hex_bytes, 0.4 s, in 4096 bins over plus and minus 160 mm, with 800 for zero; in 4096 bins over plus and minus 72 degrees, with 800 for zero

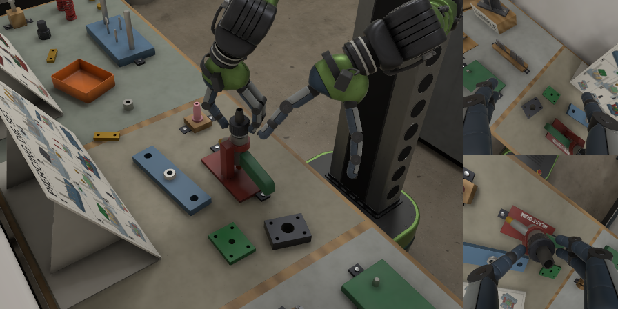R 10 683 814, 22 97 -8, 91 -23 -34, 46, tips 0 -32 145, 12 31 146, -12 31 147. L 119 571 615, -38 77 -52, -91 -19 38, 126, tips 0 75 145, 12 -74 147, -12 -74 147. Base. Camera 823, 0 69 73, 100 0 0

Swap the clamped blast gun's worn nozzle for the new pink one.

81B81280B8036BED8DA0E800800800800800800800800800800800800800800800000800800800800800800800800800800800800
